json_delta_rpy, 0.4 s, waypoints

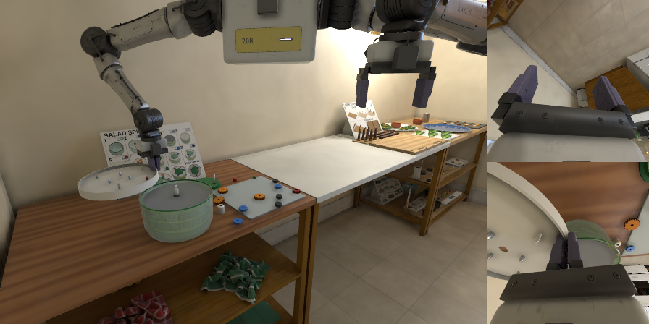R 174 -401 179, -1 0 -100, -74 67 0, 6. L 445 270 445, 0 0 -100, 0 100 0, 94. Base. Camera 1000 82 498, -93 -17 -32, -18 98 -1

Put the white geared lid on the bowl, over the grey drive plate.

{"right": {"position": {"x": -26.8, "y": 160.4, "z": 20.7}, "rotation": {"roll": 0.1, "pitch": -0.5, "yaw": 23.4}, "grip": 0.00}, "left": {"position": {"x": 0.2, "y": 0.0, "z": 0.1}}}
